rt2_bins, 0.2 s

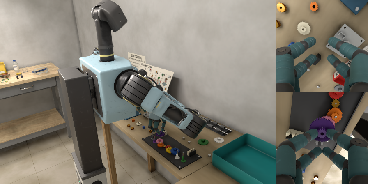R 288 20 75, 0 -1 -100, -91 -41 0, 12, tips 19 -13 131, 19 14 131, -19 8 129, -19 -8 129. L 338 278 91, 0 0 -100, 76 65 0, 20, tips 18 18 131, 19 -18 131, -19 -18 131, -19 18 131. Base. Camera -250 -930 727, 39 85 -36, 89 -45 -8

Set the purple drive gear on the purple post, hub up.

0 110 144 130 129 128 155 255 128 128 128 128 129 128 128 129 128 128 127 128 128 128 128 128 128 128 208 128 128 128 128 128 128 128 128 128 128 128 128 128 128 128
